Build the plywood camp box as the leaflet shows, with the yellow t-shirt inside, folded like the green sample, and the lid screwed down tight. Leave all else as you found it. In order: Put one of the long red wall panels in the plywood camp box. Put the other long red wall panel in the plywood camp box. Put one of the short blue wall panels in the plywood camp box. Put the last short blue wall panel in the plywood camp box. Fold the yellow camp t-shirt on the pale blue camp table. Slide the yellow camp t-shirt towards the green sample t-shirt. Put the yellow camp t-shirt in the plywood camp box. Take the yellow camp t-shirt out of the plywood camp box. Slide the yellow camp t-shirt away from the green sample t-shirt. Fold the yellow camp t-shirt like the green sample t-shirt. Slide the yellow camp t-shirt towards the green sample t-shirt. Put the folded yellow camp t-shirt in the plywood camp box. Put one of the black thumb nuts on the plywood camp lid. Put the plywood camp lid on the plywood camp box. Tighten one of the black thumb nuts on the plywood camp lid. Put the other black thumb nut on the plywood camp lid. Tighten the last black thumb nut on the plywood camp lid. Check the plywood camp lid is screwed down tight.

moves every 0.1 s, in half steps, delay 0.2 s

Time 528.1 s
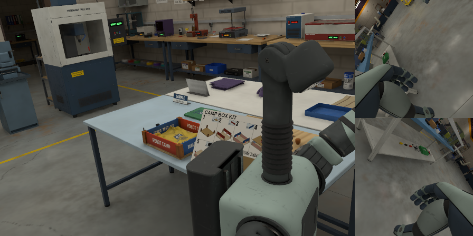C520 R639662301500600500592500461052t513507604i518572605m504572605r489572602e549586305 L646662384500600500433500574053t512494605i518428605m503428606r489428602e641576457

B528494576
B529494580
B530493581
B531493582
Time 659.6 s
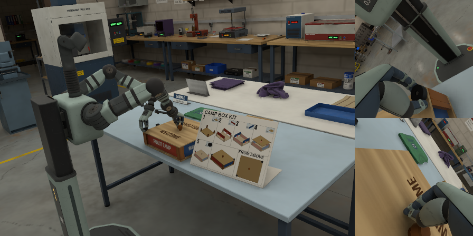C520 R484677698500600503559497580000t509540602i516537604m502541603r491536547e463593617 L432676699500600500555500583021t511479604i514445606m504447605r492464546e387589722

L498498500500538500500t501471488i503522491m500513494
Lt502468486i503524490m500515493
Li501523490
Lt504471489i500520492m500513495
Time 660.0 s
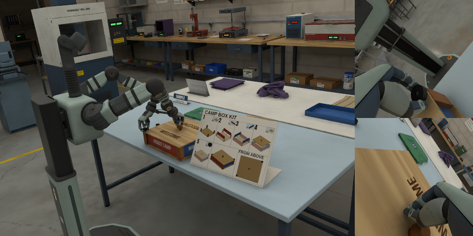C520 R484677698500600503559497580000t509541602i516537604m502541603r491536547e463593617 L432677699500600500580501560020t509479604i517445606m504447605r492464546e393590712

Lt507469487m500514494
R496504498498500500500 Lt511470487i493513495m500514493
Lt509477492i496511496m500511495
L498494498t503492499i500504499m500504499
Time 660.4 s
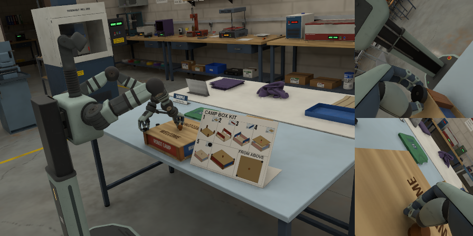C520 R484677698500600503559497580000t509541602i516537604m502541603r491536547e463593617 L432677699499600500580501560016t503477603i522448605m504448605r492464546e393590712

L498494498t499500500i502501500m499500500
Lt499500500i501500500m500499500
L498496500500498500500t499500499
L498498502500488500500t500500499i500500499m500499499
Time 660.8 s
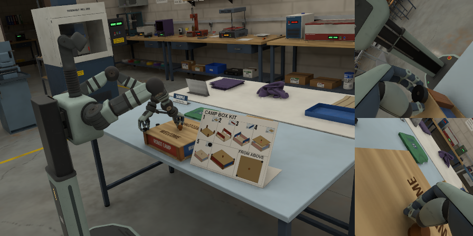C520 R484677698500600503559498580000t509541602i516537604m502541603r491536547e462592617 L432676699499600500580501560019t504479603i524447606m504447605r492464546e393590712

L498498502500472500500t500503499i500498499m500497499
L496500502502440500500t503506501i500492499m500493500r500501503
L496500500502410500500t506508502i498488500m501488500r500501504
L496500500500396500500t507507501i498489500r500501504e437494596
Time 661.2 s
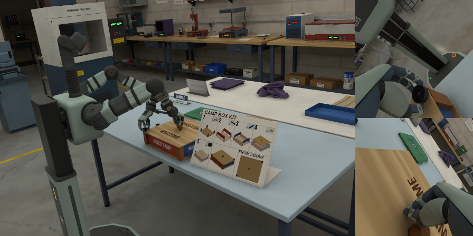C520 R484677698500600503559497580000t509541602i516537604m502541603r491536547e462592617 L433676699500600500570500572023t503480602i524445605m504444605r492464546e392590714

L496498500500392500500t506504501i497494500m501495500r500501505
L496498500500392500500i497498500r500501504
L500498500500392498500r500501504
L500498500502394500500t501500500
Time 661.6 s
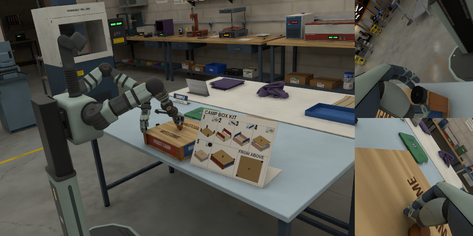C520 R484677698500600503559498580000t509541602i516537604m502541603r491536547e462592617 L432676699499600500499500600042t511488604i522433605m505434605r492465552e379588733

L500500500502392500500
L500500498502392500500t501500500
L500498500502394500500
L500498500502398498500e517480474
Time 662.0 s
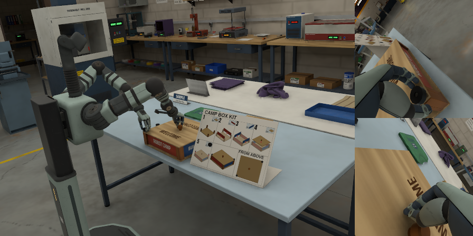C520 R484677698500600503559498580000t509541602i516537604m502541603r491536547e462592617 L432676699499600500427499568042t512488604i520433605m505434605r492466555e367585742

L500500500500402498500e537484457
L502498500500406500500
L502498500502408500500e567474405
L500498498502404500500
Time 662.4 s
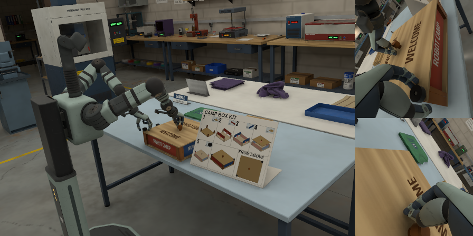C520 R484677698500600503559498580000t509541602i516537604m502541603r491536547e462593617 L432676699499600500400499500042t512488604i520433605m505434605r492466555e369581737

L500498500502400500500
L500498500502404500500
L498498500502422498500
L498500500500448498500
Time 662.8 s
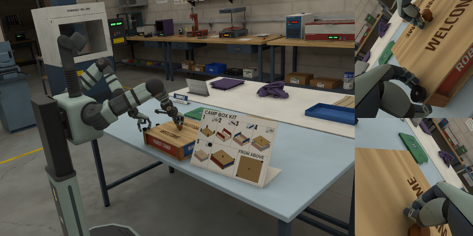C520 R484677698500600503559498580000t509541602i516537604m502541603r491536547e462592617 L432676699499600500424499436042t512488604i520433605m505434605r492466555e383576715

L498500502500474500500
hold
hold
L496502502t500499500
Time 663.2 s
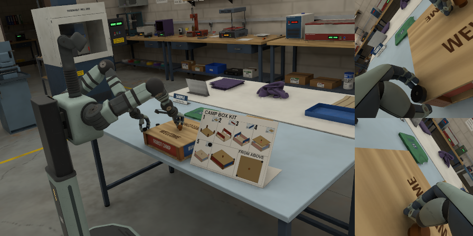C520 R484677698500600503559498580000t509541602i516537604m502541603r491536547e462593617 L432676699500600500449500414042t512488604i520433605m505434605r492466555e389579704

L497502504t500496500i500504500m500504500
Lt500495500m500505500
Lt500495500i500505500
Lt500496500i500504500m500505500
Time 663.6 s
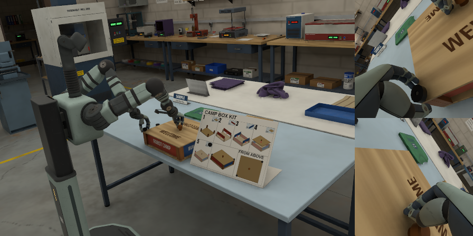C520 R484677698500600503559498580000t509541602i516537604m502541603r491536547e462593617 L432676700500600500448500414038t513486604i520435605m505436605r492466555e389579704

Lt500496500i500504500m500505500
Lt500496500i500504500
Lt500496500i500504500m500505500
Lt500499500i500504500m501500500
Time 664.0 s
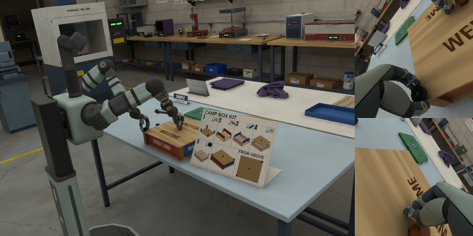C520 R484677698500600503559498580000t509541602i516537604m502541603r491536547e462593617 L432676700500600500448500414028t513481604i520440605m505442605r492466555e389579704

Lt500501500i500502500m500499500
Lt501487497i499505499m500506498
Lt502474491i499510497m499513495r500500497
Lt502477493i499509497m499511496
L498500500t502477492i499510497
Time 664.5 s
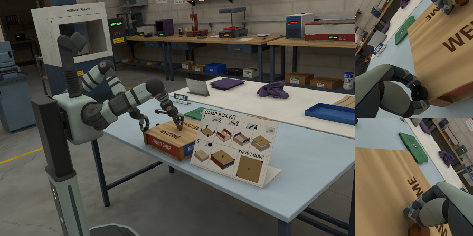C520 R484677698500600503559498580000t509541602i516537604m502541603r491536547e462593617 L432676700500600500448500414023t513479604i520443605m505443605r492466555e389579704

Lt502476492i498511497m500511496r500500498
Lr500500498
L498500500500520500500r500500498
L498500500498554500500t502476491r500500498e478490551
L498500502498578500500t502474490i499513496m500512495r500500498
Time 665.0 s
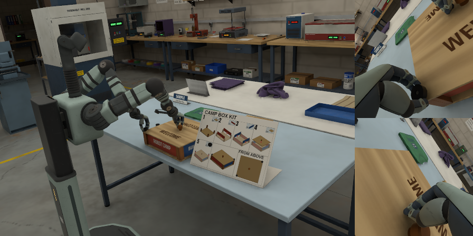C520 R484677698500600503559498580000t509541602i516537604m502541603r491536547e462593617 L432676700500600500447500415021t513478604i519443605m505444605r492466551e389579704

L496500502498588500500r500499498
L496500500500588500500t503472488i499514495m500513494
L498500500500586500500t503469486i498516494m499515493r500499499
L498500500498588500500t504468485i497517494r500499499e434534605
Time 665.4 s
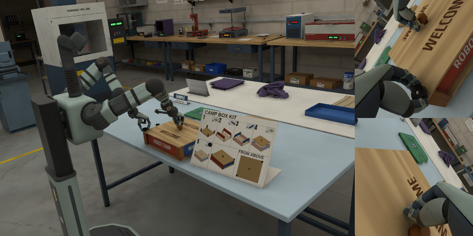C520 R484677698500600503559498580000t509541602i516537604m502541603r491536547e463592617 L432676700499600500409499458021t513477604i520443605m505444605r492465548e381576718

L498500500498588500500
L498500500500570498500
L498500500500536498500
L498500498500510500500
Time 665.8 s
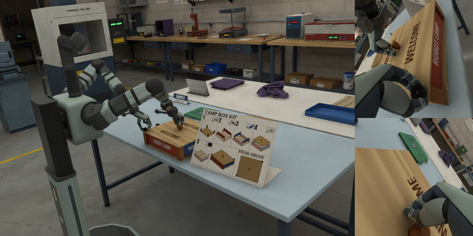C520 R484677698500600503559498580000t509541602i516537604m502541603r491536547e462592617 L432676700499600500402499519020t514476604i519442605m504445604r492464547e368581738

hold
hold
Lt502469486
hold
L498502498
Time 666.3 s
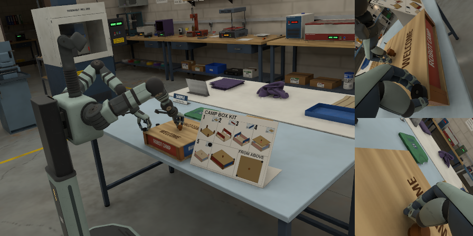C520 R484677698500600503559498580000t509541602i516537604m502541603r491536547e462592617 L432676700500600500404500528020t514476604i519442605m504445604r492464547e366583741

hold
hold
L500502498500530500500
L500502498500558500500
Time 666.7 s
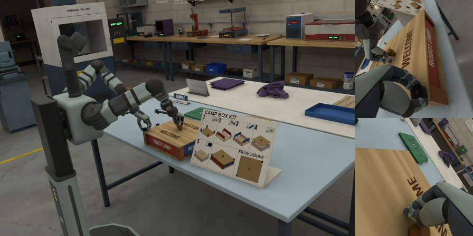C520 R484677698500600503559498580000t509541602i516537604m502541603r491536547e462592617 L432676700500600500404500528020t513476604i519442605m504445604r492464547e366583741

L500502500500568500500
L500502500500572500500
L500502500500572500500t502469486e516518500
L500502500500566500500
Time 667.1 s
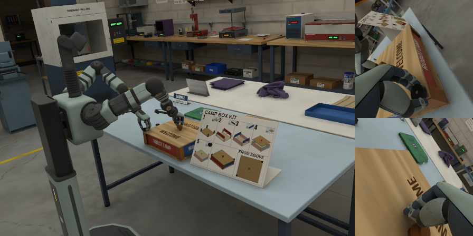C520 R484677698500600503559498580000t509541602i516537604m502541603r491536547e462592617 L432676700500600500418500558020t513476604i519442605m504445604r492464547e365585744

L500500500498542500500
hold
hold
hold
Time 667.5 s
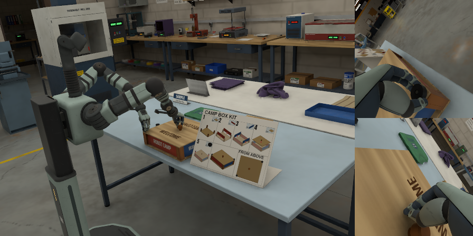C520 R484677698500600503559498580000t509541602i516537604m502541603r491536547e462592617 L432676700500600500451500587020t513476604i519442605m504445604r492464547e368587743

L500502498502532500500
L500502498500564500500
L500500500500576500500
L500500500500578500500
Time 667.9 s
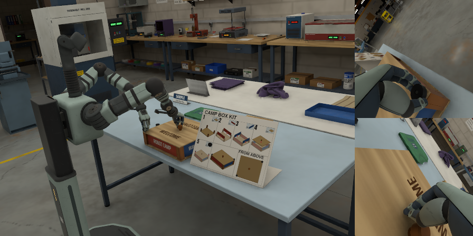C520 R484677698500600503559498580000t509541602i516537604m502541603r491536547e462592617 L432676700500600500460500592020t512476604i519443605m504445604r492464547e370588741

L500500500500578500500t501469486m501514494
L500500498500576500500
L500500498500576500500
L500500498500576500500
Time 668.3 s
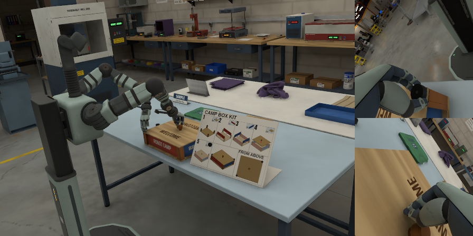C520 R484677698500600503559498580000t509541602i516537604m502541603r491536547e462592617 L433676700499600500516500599020t512476604i519442605m504445604r492464547e381588732

L500500498500576500500
L500500498500570498500
L500500500500544498500
L500500500500516500500
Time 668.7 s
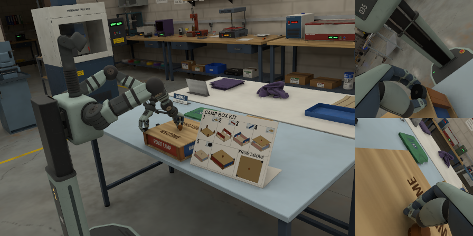C520 R484677698500600503559498580000t509541602i516537604m502541603r491536547e462592617 L433677699499600500567500575020t510476604i519443605m505444605r492464547e391590717

hold
Lt504470486m499516493
Lt503477491i499514496m500512495
Rt505514494i500493497m503494497r500501498 Lt501492498i500505499m500504499
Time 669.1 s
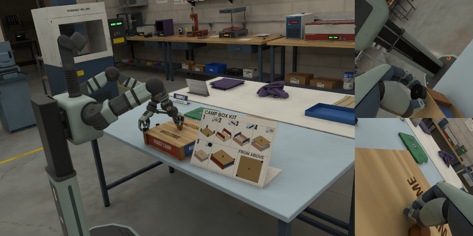C520 R484677698500600503559498580000t509541602i516537604m502541603r491536547e462592617 L433677699499600500581501559020t510476604i519443605m505444605r492464547e393591711

Rt504506497i502498499m502498499 Lt500501500i499500500m501500500
Rt502498500i504502501m502502501 Li499499500m500499500
R496504498t503505497i503498499m500497499r500500501 Li499499500
Rt503514493i499494497m500493496r500499502 Lt500500499i500499500m500499500
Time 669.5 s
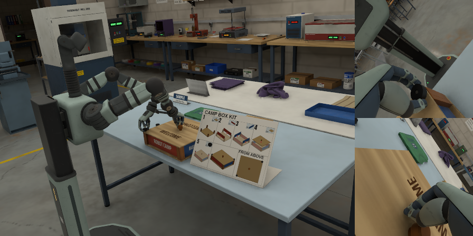C520 R484677698500600503559498580000t510540602i516538604m504542604r491537546e462592617 L433676699499600500580501560023t510477604i520442605m505443605r492464547e393591711

Rt503518491i497493496m500491495 Lt500502500i500497500m500498500
Ri497494497 Lt501509500i500493500m500494500r500501502
Rt504515493i497494497 L496498500t501510501i500491500m500490500r500501504
Ri498493496r500500499 Lt502508501i500494500m500493500r500501504
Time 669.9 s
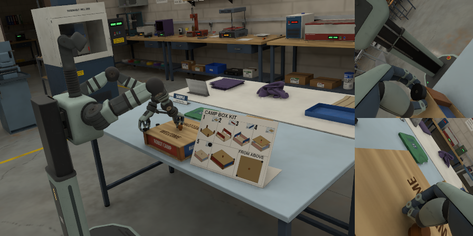C520 R484677698500600503559498580000t512542601i519536603m503542603r491536547e462592617 L433677699499600500580500560026t510478603i520439605m506440605r492464547e393591711

Rt503512494i499495498m501493497r500501498 Li500498500m500498500r500501505
Rt502504498i502498500m501497499 Lt501501500i500501500r500501504
Rt501495501i503503501m502501501r500501498 Li500502500r500501503
Rt499495501i502504501m501501501r500500501 Lr500500502
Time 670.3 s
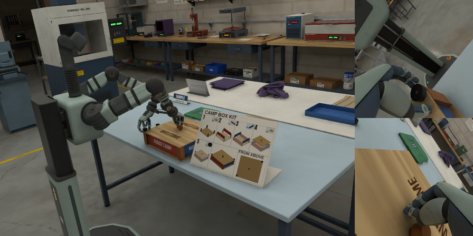C520 R484677698500600503559498580000t511543601i517537604m503542603r491536547e462592617 L433676699499600500580500560043t512488605i520432605m506432605r492466552e393591711

Rr500499503 L498500500500498500500
Rr500498504 L496500502500488500500
Ri502503501 L495500505500472500500
Rt498497500r500499502 L494500503500440500500
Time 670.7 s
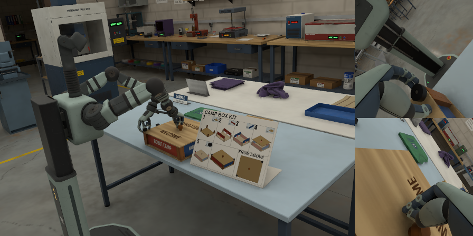C520 R484677697500600503559498580000t512540601i520538604m504542604r491536547e462592617 L433677699499600500580500560042t512488604i520433605m506433605r492466555e393591712

Ri502504501m500502502 L496500500500408498500
Ri502504501r500500501 L496500502500394500500e435496598
L496498502500392500500
Rm499503502 L498498500500392500500
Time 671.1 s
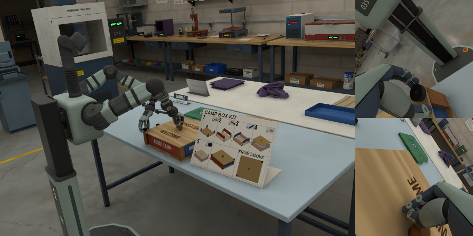C520 R484677698500600503559498580000t512540601i520538604m504541604r491535550e462592617 L433677700500600500547500588042t512488604i520434605m506433605r492466555e387589723

Rt497497500i503504501 L502498500502392500500
L504498502502392498500m498504499e439500550
L508498503502390498500m497505499
L513498509502388498500m496505499
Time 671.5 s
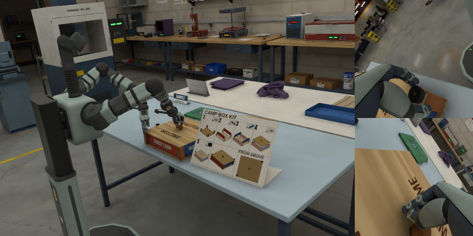C520 R483677698501600503559498580000t512539601i521538604m503542604r491535550e462593617 L431677699498600500470500595044t512488604i520434605m509430606r492466555e372588740

L509498505502390498500m497503499
L509498509504394498500m495502500e519476474
Ri503505502 L504500500502404500500m497500500e543482457
L500500498502408500500m499499501
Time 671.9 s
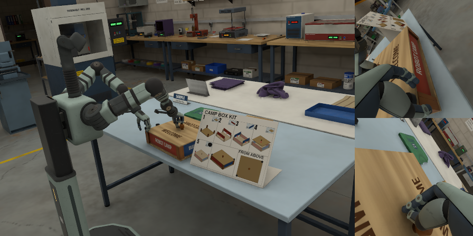C520 R483677698500600503559497580000t511539600i521538604m503542604r491535550e462593617 L432676700499600500410500544041t512488604i520434605m507435605r492466555e365585744

Rm500504502 L498500498502410500500
Ri502504501 L498500502502410502500m500501500
L497500504502404502500
L495502505502402500500m499505499
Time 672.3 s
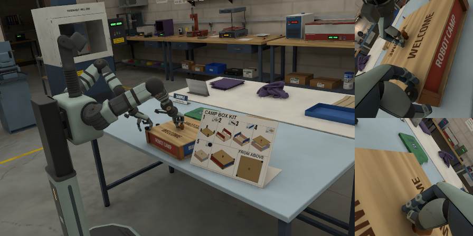C520 R484677698500600503559498580000t511538600i522539605m503542604r491535550e462592617 L433676699500600499403500477043t512488604i520434605m505431606r492466555e376580730

Ri501502501 L492502503502418500500m499508499e546518426
R498504498 L492500501500440502500m499510499
Rt498498500 L492502501498468502500m499512498
L492502499m499512498
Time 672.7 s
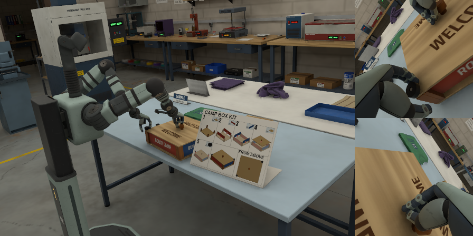C520 R484677698500600503559498581000t511538600i522539605m503542604r491535550e462592617 L434676700501600500437501422046t512488604i520433605m506427606r492466555e388580710

Ri501502501 Li499503500m499511498
L494502497500498502500m500511498
Ri501502501 Li499503500
hold
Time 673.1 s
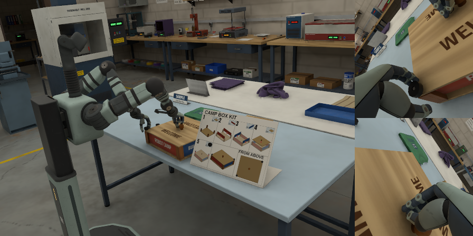C520 R483677698500600503559498581000t511537600i522539604m503542604r491535550e462592617 L433676700501600500448500414044t512488604i520432605m505431606r492466555e389581707

Li500503499
Ri500502501
Rt498499501 Li500502500m500507498
hold
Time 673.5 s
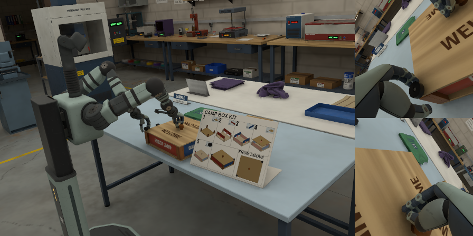C520 R483677698500600503559498581000t511537600i521538604m503542604r491535550e462592617 L433676700501600501449501414041t512488604i520434605m505435605r492466555e390581706

Li500501500
Lm499504498
Ri501501500 L496500498i499500500
Ri500501500 Lm500503499
L498500502i500499500m500502499
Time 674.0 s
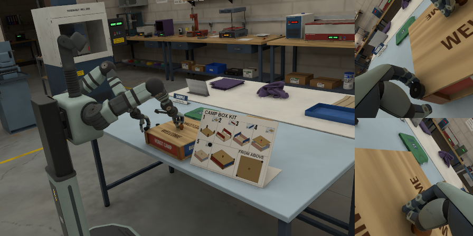C520 R483677698500600503559498581000t511537601i521539604m503542604r491535550e462592617 L433676700500600501449501414039t512488604i520435605m505437604r492466555e390581706

L501500506m500501500
R498506498t498499500 L503500508m500500501
L505500509i500499500m500497501
L503500508m501496501
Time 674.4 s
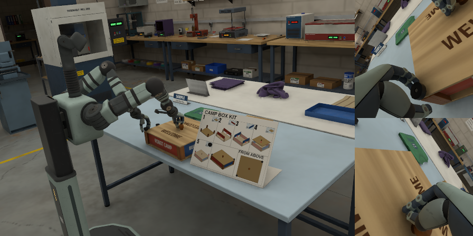C520 R484677698500600503559498580000t511537601i520538604m503542604r491535550e462592617 L433676701500600500449500414039t512488604i520434605m505438604r492466555e390581707

Rt499499500 L500500504
Rm499504503
Lm500499500
Rt499498500
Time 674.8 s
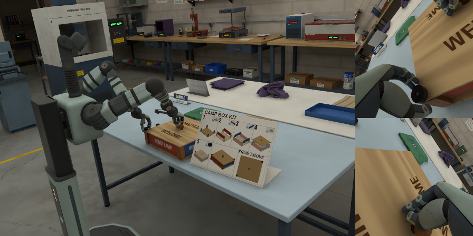C520 R484677698500600503559497580000t510537601i520538604m503541604r491535550e462592617 L434677702500600500449500414041t512488604i520434605m506435605r492466555e390581708

hold
hold
Rt499499500 L498498502
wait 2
L498498498t500499500
L498498496t500496500i500504500m500504500
L498500496t500495500i500505500
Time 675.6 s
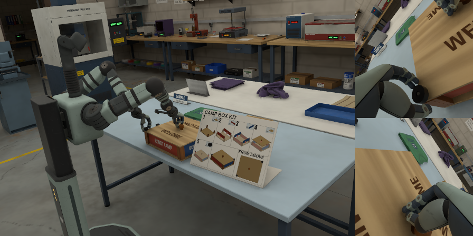C520 R484677698500600503559497580000t510536600i520538604m503541604r491535550e462592617 L434676702500600500449500414041t512488604i520434605m505434605r492466555e389581708

L498500498t500495500m500505500
Lt500496500i500505500m500504500
Lt500496500i500504500m500504500
Ri501501500 Lt500496500i500504500m500504500
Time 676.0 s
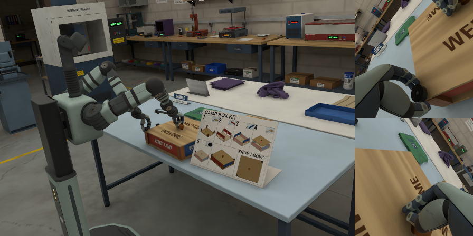C520 R484677698500600503559497580000t510536600i520538604m503541604r491535550e462592617 L434676701500600500449500414032t512483604i520438605m505439605r492466555e390581707

Lt500496500i500504500m500504500
Lt500501500i500504500m500504500
Ri500502501 Li500499500m500505500
Lt501492498i500503499m500502499
Lt502478493i499509497m499508496r500500498
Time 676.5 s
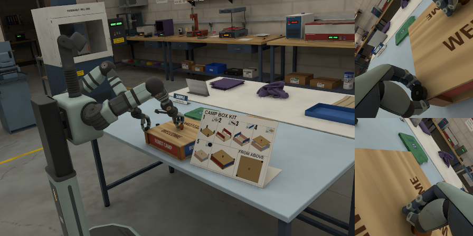C520 R484677698500600503559497580000t510536600i520537604m503541604r491535550e462592617 L434676701500600500449500414025t512481605i520443605m505443605r492466555e390581707

Lt503468487i498515495m499513493
Lt503475492i498512497m499511496r500500497
L498498502500506500500m500511496
L498498502498534500500t504476492i498513496r500500498
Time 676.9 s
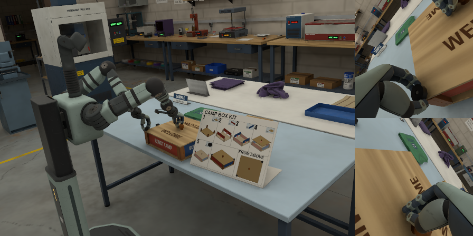C520 R484677698500600503559497580000t510536600i520539604m503541604r491535550e462592617 L434676701500600500449500414021t512478604i520444605m505445604r492466554e390581707

L498500502498564500500t504475491m500511495r500500498
L498500500498580500500i499514495m500511495r500500498
Rt499500501m500504502 L498500500500582500500t502474490m500511495r500500498e450500591
L498500500500582500500t502473490r500500498
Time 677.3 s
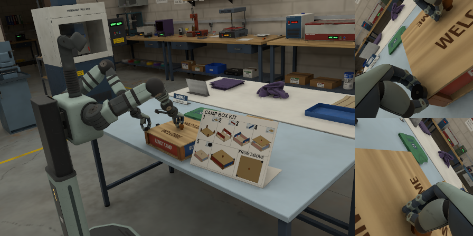C520 R484677698500600503559497580000t510536600i520539604m503541604r491535550e462592617 L434676701499600500429499429021t513478604i519444605m505446605r492466551e386579713

L498500500498582500500t502473489i498514495m499512495r500499498
L498500500498582500500t502472489i498515495r500499498
L498500500500582500500t502470487i497516494m499513494
Rt499499500 L498500500500584500500t502468485i497518493m500515493r500499499
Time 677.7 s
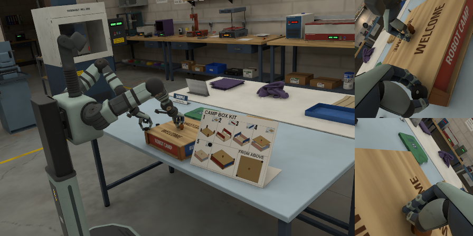C520 R484677698500600503559497580000t510536601i520539604m503542604r491535550e462592617 L434676702499600500402499482020t513478604i520444605m505446604r492466549e374581733

L498500498500582500500e472530538
L498500498498584500500
L498498498498578500500
L498498500500550498500
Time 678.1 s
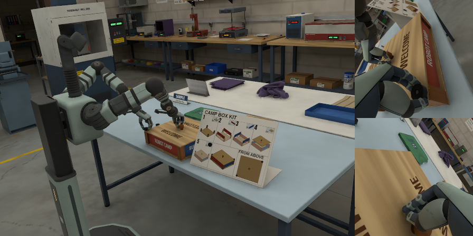C520 R484677698500600503559497580000t510536601i520539604m503542604r491535550e462592617 L434676702499600500409499541020t513477604i519443605m504446604r492464547e365586744

hold
hold
hold
L498500498500538502500
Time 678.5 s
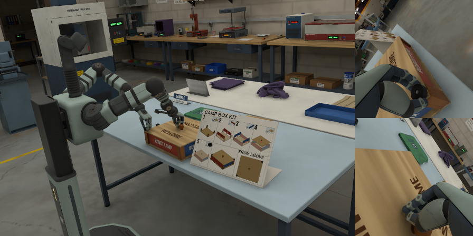C520 R484677698500600503559498580000t510536601i520539604m503542604r491535550e462592617 L434676702500600500430500572020t513477604i519443605m504446604r492464547e365588745

L498500498500576502500
L500498498500588500500
L500498498500590500500
L498498498500590500500
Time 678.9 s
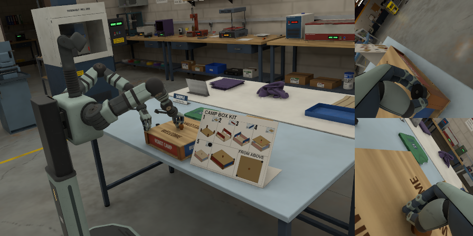C520 R483677698500600503559498580000t510536601i520539604m503542604r491535550e462592617 L434676702499600500452500588020t513477604i519443605m504446604r492464547e369589743

L498498498498590500500
L498498498498590500500t502469486i498519493
L498498498500590500500
L498498496500590500500
